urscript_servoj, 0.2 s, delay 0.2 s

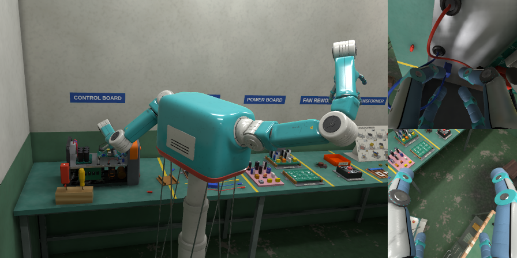R joints 31 107 29 102 -70 102 -33, 330 -453 792, 67 9 -74, -31 -87 -38, 126, tips 0 -73 123, 72 0 123, 0 72 123, -72 0 123. L joints -43 19 69 87 -107 96 55, -63 631 189, 41 -19 -89, -54 74 -40, 29, tips 0 21 123, 22 0 123, 0 -21 124, -22 0 123. Torso joints 662. Base. Camera -954 -1001 1011, 63 70 -32, 76 -65 8
servoj([0.5485, 1.8643, 0.5109, 1.7717, -1.2130, 1.7728, -0.5753]) # right
rq_move(0) # right
set_thumb([0.000, -0.073, 0.123]) # right
set_index([0.072, 0.000, 0.123]) # right
set_middle([0.000, 0.072, 0.123]) # right
set_ring([-0.072, 0.000, 0.123]) # right
servoj([-0.7560, 0.3335, 1.2030, 1.5146, -1.8701, 1.6719, 0.9575]) # left
rq_move(197) # left
set_thumb([0.000, 0.021, 0.123]) # left
set_index([0.022, 0.000, 0.123]) # left
set_middle([0.000, -0.021, 0.124]) # left
set_ring([-0.022, 0.000, 0.123]) # left
set_torso([0.662])
set_base([0.000, 0.000, 0.0000])

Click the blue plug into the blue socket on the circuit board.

servoj([-0.7524, 0.3285, 1.1976, 1.5215, -1.8829, 1.6669, 0.9910]) # left
rq_move(203) # left
set_thumb([0.000, 0.018, 0.123]) # left
set_index([0.019, 0.000, 0.123]) # left
set_middle([0.000, -0.018, 0.124]) # left
set_ring([-0.019, 0.000, 0.123]) # left
set_base([0.000, 0.000, -0.0003])
